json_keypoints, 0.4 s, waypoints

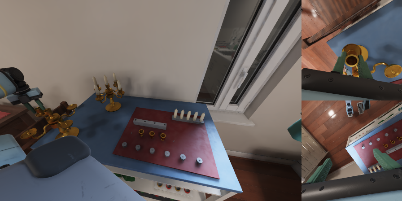R 335 -147 480, 0 0 -100, 0 100 0, 110. L 217 836 195, 0 -4 -100, 92 -39 2, 30. Base. Head 30 36. Camera 164 44 589, 70 40 -59, 50 -87 0
{"right": {"points": [334.2, -147.0, 599.6, 334.5, -211.7, 479.5, 334.7, -81.7, 479.8]}, "left": {"points": [217.0, 840.9, 315.3, 240.3, 825.7, 195.9, 194.3, 845.4, 195.0]}, "base": [0.0, 0.0, 0.000], "head": [0.525, 0.635]}

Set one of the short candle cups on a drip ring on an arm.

{"right": {"points": [334.2, -146.9, 599.6, 334.5, -211.6, 479.5, 334.7, -81.6, 479.8]}, "left": {"points": [217.3, 841.1, 315.4, 247.5, 823.0, 196.2, 187.6, 848.6, 194.9]}}
